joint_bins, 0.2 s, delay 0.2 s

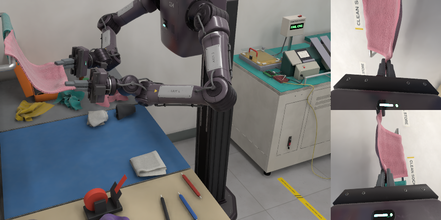R joints 54 33 -91 105 50 -26 -53, 599 28 1210, 89 42 18, -20 0 98, 4. L joints 27 54 -64 115 58 -24 -57, 600 217 1209, 98 0 20, 20 0 -98, 3. Torso joints 863. Base. Camera 754 1335 1744, -35 -79 -50, -91 41 -1

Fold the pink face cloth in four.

120 138 129 144 117 112 138 0 121 133 126 142 123 107 127 0 128 128 128 128
